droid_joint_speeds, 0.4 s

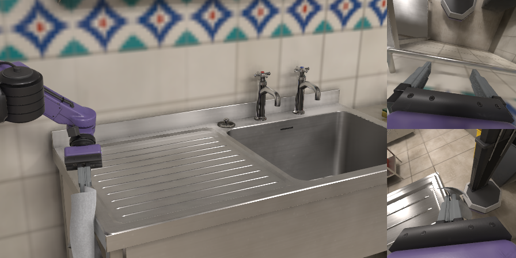R joints 101 -20 -49 119 -157 83 101, 185 -396 53, -73 18 -65, 27 96 -4, 3. L joints 137 -7 41 56 10 -104 70, 553 -5 350, 0 0 -100, 0 100 0, 94. Torso joints 841. Camera -1068 -110 683, 85 -40 -34, -43 -90 0

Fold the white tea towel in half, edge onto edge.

[0.48, 0.05, -0.15, 0.38, 0.12, -0.37, -0.63, 1.00, -0.01, 0.00, 0.00, -0.01, 0.00, -0.01, 0.00, 0.00, 0.000]
